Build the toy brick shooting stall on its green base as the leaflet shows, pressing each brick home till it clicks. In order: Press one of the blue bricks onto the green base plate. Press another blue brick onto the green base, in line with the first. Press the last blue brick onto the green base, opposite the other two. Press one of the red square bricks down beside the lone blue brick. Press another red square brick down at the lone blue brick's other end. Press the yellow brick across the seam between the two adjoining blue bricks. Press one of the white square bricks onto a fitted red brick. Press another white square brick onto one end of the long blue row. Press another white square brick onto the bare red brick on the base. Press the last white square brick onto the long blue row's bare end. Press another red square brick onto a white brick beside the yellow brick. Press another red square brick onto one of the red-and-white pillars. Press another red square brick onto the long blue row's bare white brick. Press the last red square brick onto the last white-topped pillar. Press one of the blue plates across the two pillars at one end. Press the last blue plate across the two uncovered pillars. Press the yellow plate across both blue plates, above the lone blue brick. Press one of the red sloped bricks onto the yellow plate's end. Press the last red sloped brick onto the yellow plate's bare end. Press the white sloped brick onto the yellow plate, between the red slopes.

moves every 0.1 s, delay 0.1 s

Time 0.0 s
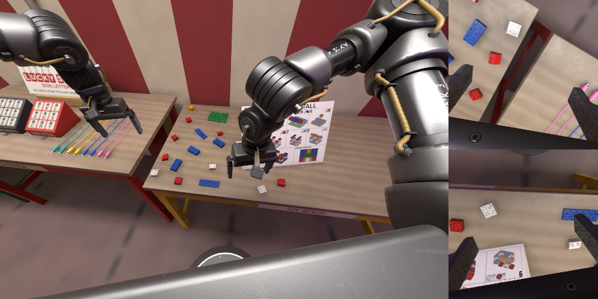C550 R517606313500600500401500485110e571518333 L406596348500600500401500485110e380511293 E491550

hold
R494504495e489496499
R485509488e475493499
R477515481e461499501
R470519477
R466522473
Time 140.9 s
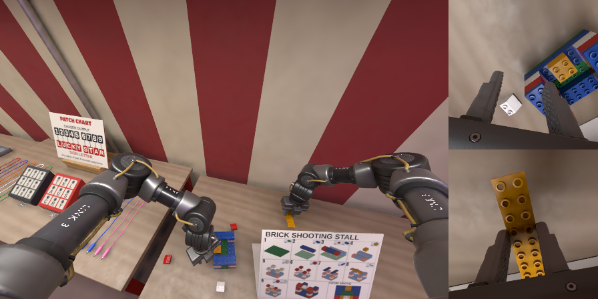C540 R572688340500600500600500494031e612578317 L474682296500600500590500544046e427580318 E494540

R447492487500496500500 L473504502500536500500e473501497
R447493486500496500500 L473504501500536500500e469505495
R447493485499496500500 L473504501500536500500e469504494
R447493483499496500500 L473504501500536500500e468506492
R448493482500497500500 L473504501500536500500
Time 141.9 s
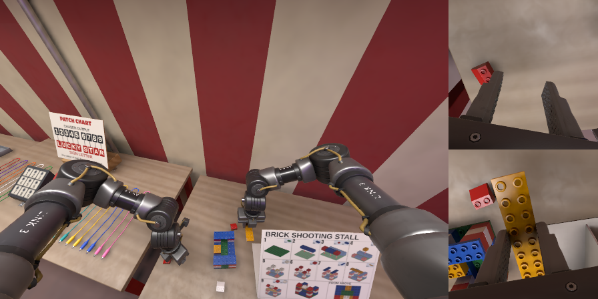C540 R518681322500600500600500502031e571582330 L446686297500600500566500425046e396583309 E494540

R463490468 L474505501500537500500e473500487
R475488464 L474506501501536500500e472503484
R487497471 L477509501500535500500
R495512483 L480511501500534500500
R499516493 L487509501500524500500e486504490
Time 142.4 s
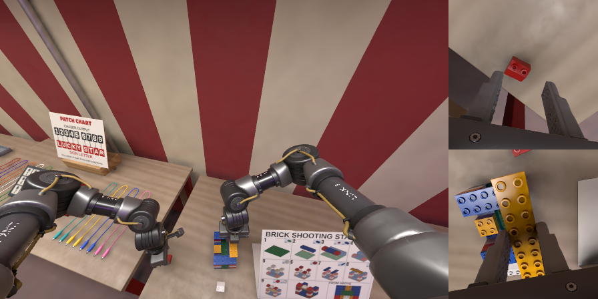C540 R506680307500600501600500502031e557585330 L434690298500600500507500400046e384584303 E494540

L495504501
L499500500500502500500
R501500500
hold
hold
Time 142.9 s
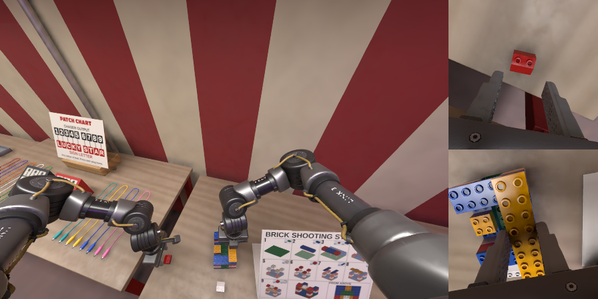C540 R506682307500600500600500502031e556587329 L432691298500600500498500400046e382585301 E494540

R500509500
R501517499
R501516499
R500509500501499500500 L501502500
R500505500 L501511501
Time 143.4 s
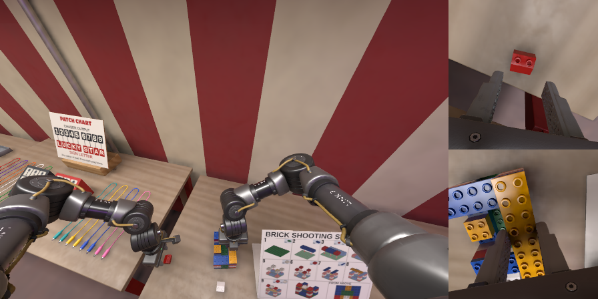C540 R506687306500600500600500503031e556591327 L432691298500600500498500400046e382585301 E494540

R500506500 L502520501
R500510500 L501525501
R500515500 L501525501
R500515500 L501521502
L501516502
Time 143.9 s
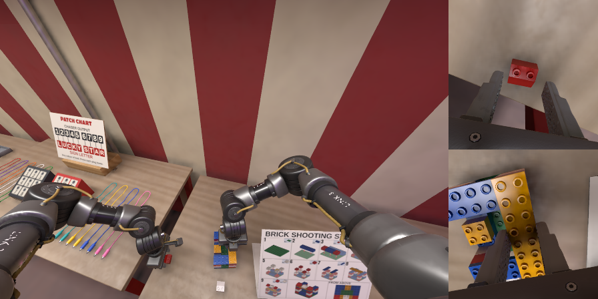C540 R506689307500600501600500503031e556592328 L433702299500600500498500400046e385593300 E494540

R500507500 L500509502
R500502500
R500500500
hold
hold
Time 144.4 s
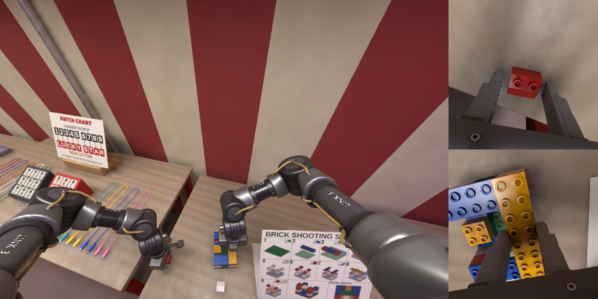C540 R506688306500600501600500503031e556592327 L433705298500600500498500400046e385594298 E494540

hold
hold
L500500500
R500500499499501500515 L500500500500500500460
L500500500500500500460
L500500500500500500460
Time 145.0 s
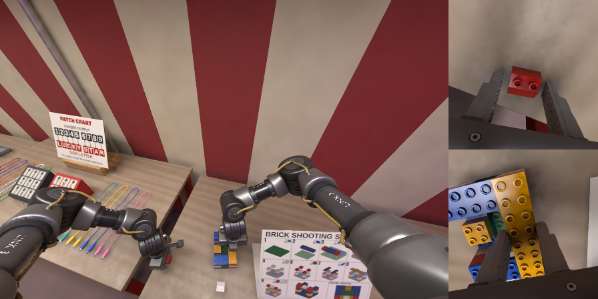C540 R506689306500600501600500503031e556592327 L433705298500600500498500400043e385594298 E494540

R501500500 L500500500500500500464
hold
hold
R500493500 L502493500500497500500
R500480501 L505480501500490500500
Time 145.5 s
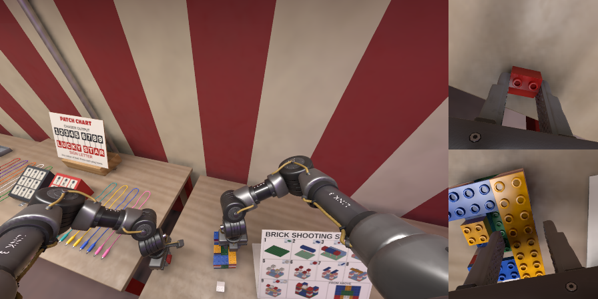C540 R506688306500600501600500502046e556591327 L433704298500600500500500400030e385594299 E494540

R504476510 L510473503500480500500
R510484523499500500500 L516474504500471500500
R520493534 L522478506500465500500
R530496538 L527481508500463500500
R537494539 L529485508499463500500e524498514
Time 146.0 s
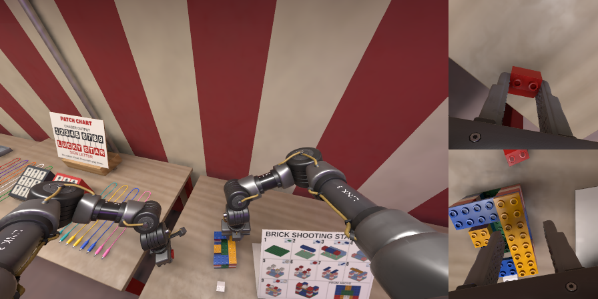C540 R514680319500600500600500503046e566583330 L442691301501600500549500413030e389591302 E494540

R539492537 L531488508499463500500
R539491537 L531490508500462500500
R537493537e533484498 L530491507500463501500
R534494538e526484498 L530491508500463501500
R530497537 L531491509500463500500
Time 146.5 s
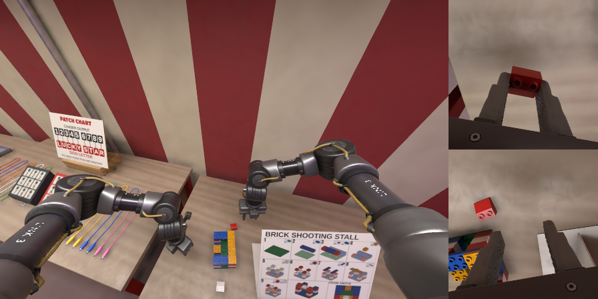C540 R533677338500600500600500503046e584575330 L458686305500600500593500462030e402592309 E494540

R524499534 L531491508500463500500e530494512
R518500527 L530491508500463500500e532490513
R511500518 L530490509500463500500e532486513
R506500508 L530490508500462500500e531489510
L530490508500462500500e533486510
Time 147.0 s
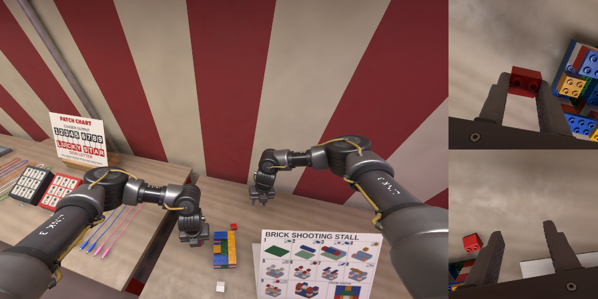C540 R541677350500600499600500502046e587573329 L472682309500600500598500521030e419587314 E494540

L531491508500463500500e532487508
L531491508500463500500e532488506
L530491508500463500500e529493503
L531491508500463500500e530490503
L531491508500463500500e531490502
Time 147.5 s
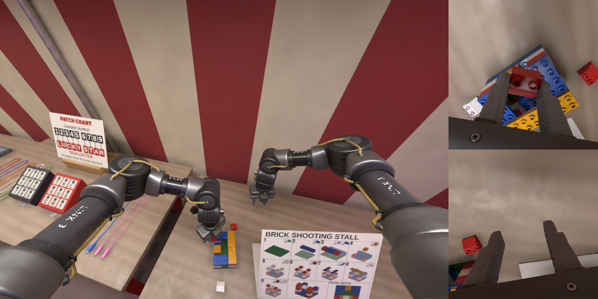C540 R541677350500600500600500502046e587573329 L488677314500600500563500578030e435582317 E494540

L531493509500463500500e529496499
L531497508500463500500
L527504507501467500500
L520512505501476500500
L512514503500486500500
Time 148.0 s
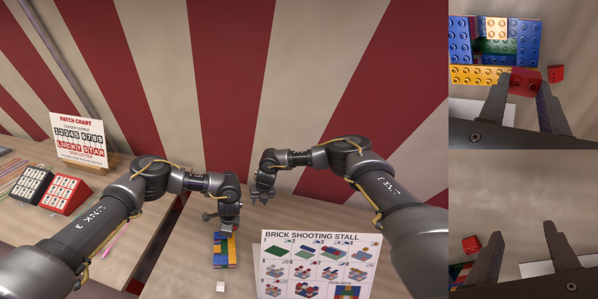C540 R541676350500600500600500502046e587573329 L504677318500600500502500600030e449584315 E494540

L505508502500494499500
hold
hold
hold
hold
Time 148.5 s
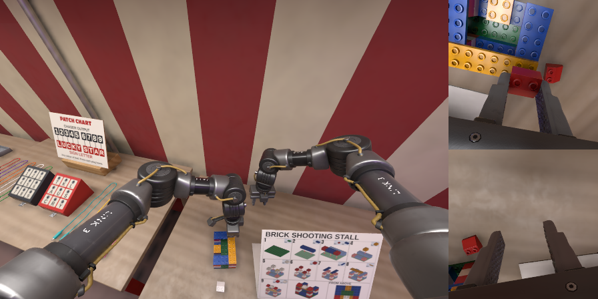C540 R541676350500600500600500502046e587573329 L506679318501600500497500600030e450586314 E494540

hold
hold
hold
L499509500500500501500
L500516500500501501500
R500500499 L500515499
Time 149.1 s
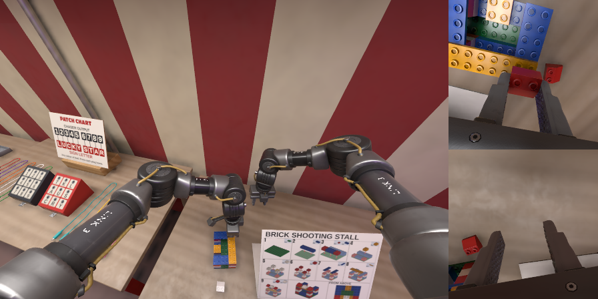C540 R541676350500600500600500502046e587573329 L505681319500600500497500600030e451588313 E494540

L500509499
L500506500
L500505500
L500509500
L500512500
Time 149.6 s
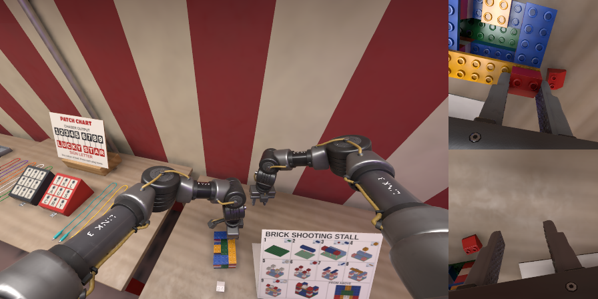C540 R542676350500600500600500502046e588573330 L506685319500600501498499600030e452589313 E494540

L500509500
L500505500
hold
hold
hold
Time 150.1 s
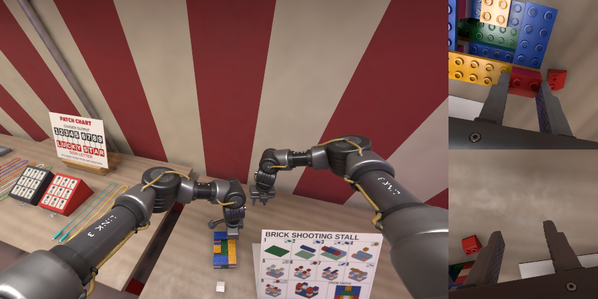C540 R541676350500600500600500502046e587573329 L505685318500600500498500600030e452590312 E494540

hold
L500500500500500500510
L500500500500500500508
hold
hold
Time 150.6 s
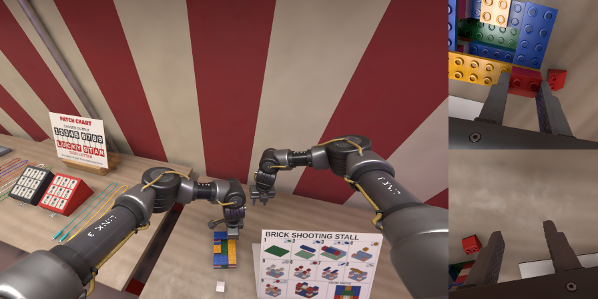C540 R541676350500600500600500502046e587573329 L505686318500600500498500600038e452590312 E494540

R499500499500502500500 L499498499
R495502497500513500500 L498486498
R490504495500526500500 L494473496e489481509
R487505493500533500500 L483468487e480472513
R486504493501535500500 L470473477e472468514
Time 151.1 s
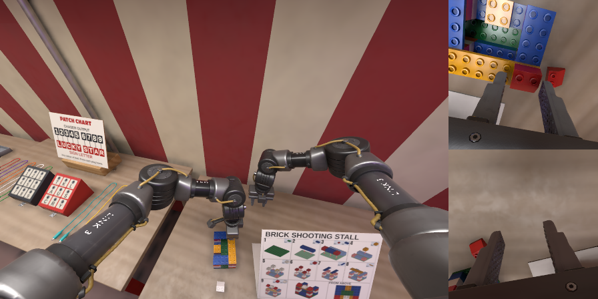C540 R538678348500600500596500472046e586577329 L502677316500600501498499600038e447583315 E494540

R485504492501535500500 L461485469e469478510
R486504492500534500500 L456495465e465492505
R487505493500534500500 L456502464e463503501
R487505494500534500500 L456504465e464508498
R486505493500535500500 L456505465e465508497
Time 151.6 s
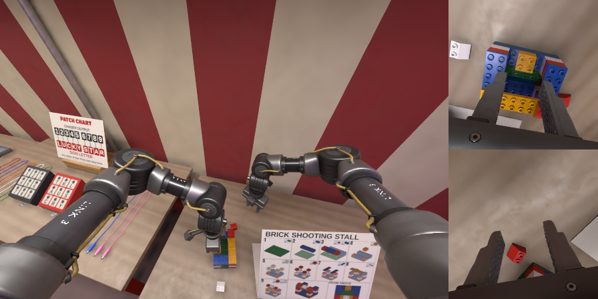C540 R531680345500600500561500421046e582583328 L481673299500600501497499600038e429579318 E494540

R487505493500535500500 L455504465e466509495
R487505493500534500500 L456504465e467509494
R487504493500534501500 L456504465e467510492
R487505492500535500500 L458504466e469511491
R487505493500535500500e488503501 L461504469e471511490
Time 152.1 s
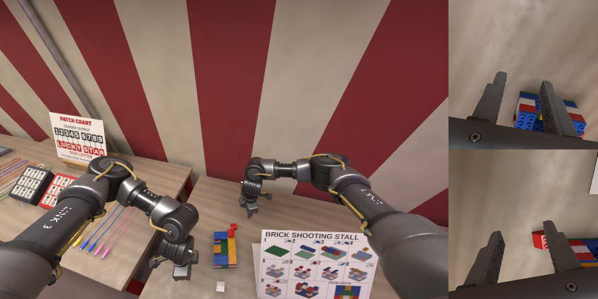C540 R525683342500600500509500400046e578590326 L460675283500600500497500600038e412584314 E494540

R486505493500534500500e489502501 L468503475
R487504494500534500500e490506499 L476502481
R487505492500534500500e489507499 L488501490
R488505493500534500500e488503500 L496500496
R488506494500535501500e489506499 L500500500
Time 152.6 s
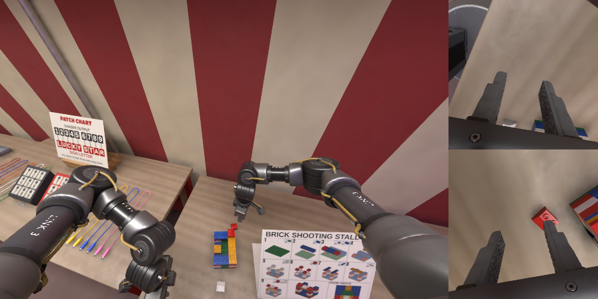C540 R517685337500600500444501417046e571592327 L448676273500600500497500600038e404587311 E494540

R487506494500535501500e490509497
R487507493500535500500e488506498
R487507493500534500500e488505498
R489509494500534500500e491510496
R492510495500532500500
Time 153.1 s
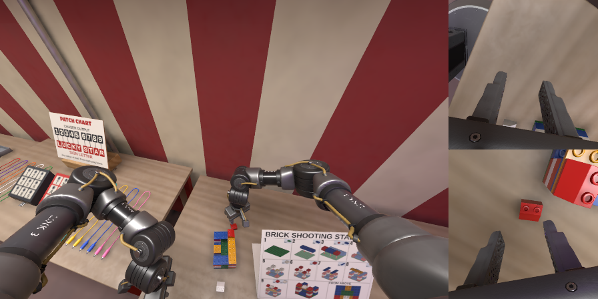C540 R511689335500600500408500460046e566596325 L448676273500600500498500600038e404587311 E494540

R496507497500520500500
R499502500500508500500
hold
hold
R500510500
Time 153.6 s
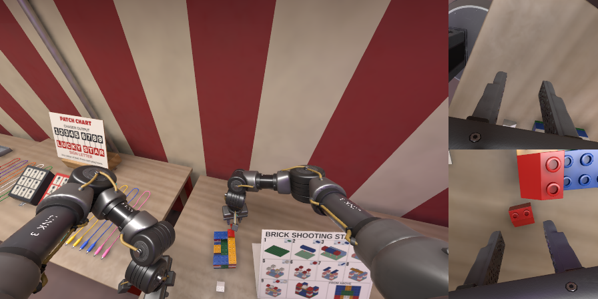C540 R510691334500600500401500484046e564598324 L448676273500600500498500600038e404587311 E494540

R501521500
R502526500
R501524501
R500520500
R500515500
